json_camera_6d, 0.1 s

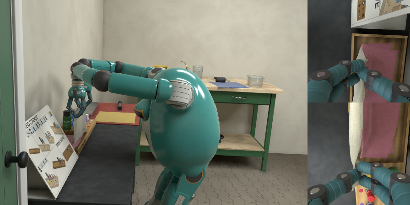R -394 24 1924, -5 97 22, -100 -5 -1, 0, tips 0 -6 145, 12 6 146, -12 7 146. L -393 64 1750, -5 100 7, -100 -5 -1, 0, tips 0 7 144, 12 0 145, -12 -5 146. Base. Camera 1461, 5 -97 -22
{"right": {"position": [-0.394, 0.024, 1.924], "rotation": [0.000, 0.218, -0.976, -0.999, -0.053, -0.012], "gripper": 0.000, "thumb": [0.000, -0.006, 0.145], "index": [0.012, 0.006, 0.146], "middle": [-0.012, 0.007, 0.146]}, "left": {"position": [-0.393, 0.064, 1.750], "rotation": [0.010, 0.073, -0.997, -0.999, -0.050, -0.014], "gripper": 0.000, "thumb": [0.000, 0.007, 0.144], "index": [0.012, 0.000, 0.145], "middle": [-0.012, -0.005, 0.146]}, "base": [0.000, 0.000, 0.000]}

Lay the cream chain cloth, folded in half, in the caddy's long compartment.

{"right": {"position": [-0.398, 0.040, 1.923], "rotation": [0.000, 0.218, -0.976, -0.999, -0.053, -0.012], "gripper": 0.000, "thumb": [0.000, 0.001, 0.141], "index": [0.012, 0.001, 0.144], "middle": [-0.012, 0.000, 0.143]}, "left": {"position": [-0.398, 0.082, 1.750], "rotation": [0.011, 0.061, -0.998, -0.999, -0.053, -0.014], "gripper": 0.000, "thumb": [0.000, 0.001, 0.141], "index": [0.012, 0.003, 0.143], "middle": [-0.012, 0.002, 0.143]}, "base": [0.000, 0.000, 0.000]}
